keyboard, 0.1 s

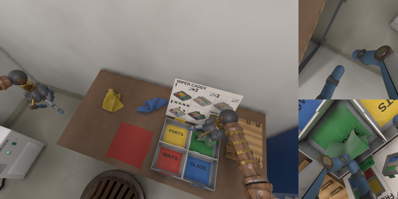R 366 962 275, 0 100 1, 31 -1 95, 0, tips 0 -9 180, 116 0 177, 2 8 179, -116 0 177. L -681 951 491, 0 100 0, -53 -1 -85, 30, tips 0 25 179, 146 0 157, 0 -25 179, -146 0 157. Base. Camera 1090, 0 88 48, 100 0 0

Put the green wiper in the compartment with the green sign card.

R> a1 f3 s4
